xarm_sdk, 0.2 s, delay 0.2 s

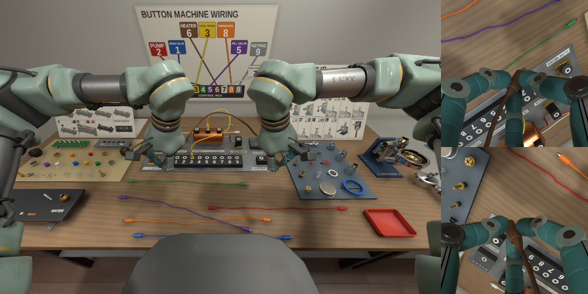R 409 -165 207, 7 -29 -96, 3 96 -28, 9, tips 0 -15 145, 9 5 145, -10 6 145. L 409 164 207, 7 29 -95, -2 96 29, 9, tips 0 13 144, 10 -7 144, -10 -7 145. Base. Head 0 42. Camera 109 -2 547, 74 0 -68, 0 -100 0
right.set_servo_cartesian([408.6, -164.8, 207.4, -163.4, 4.3, 179.6])
right.set_gripper_position(52)
right.move_thumb(0.0, -15.2, 145.4)
right.move_index(8.8, 5.1, 144.7)
right.move_middle(-10.0, 5.8, 144.7)
left.set_servo_cartesian([409.2, 164.4, 207.4, 162.9, 4.3, -180.0])
left.set_gripper_position(55)
left.move_thumb(0.0, 13.4, 143.8)
left.move_index(10.3, -6.6, 144.5)
left.move_middle(-10.4, -6.6, 144.5)
base.move(0.0, 0.0, 0.0)
head.move(0.1, 42.5)

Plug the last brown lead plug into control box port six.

right.set_servo_cartesian([408.8, -166.7, 209.3, -163.1, 4.4, 179.7])
right.set_gripper_position(0)
right.move_thumb(0.0, -5.4, 140.5)
right.move_index(-4.0, -1.1, 136.8)
right.move_middle(4.0, -0.2, 136.7)
left.set_servo_cartesian([410.5, 162.4, 209.1, 163.0, 4.2, -180.2])
left.set_gripper_position(0)
left.move_thumb(0.0, 7.3, 140.9)
left.move_index(-2.5, -2.0, 137.4)
left.move_middle(2.5, -3.2, 137.5)
base.move(0.0, 0.1, 0.0)
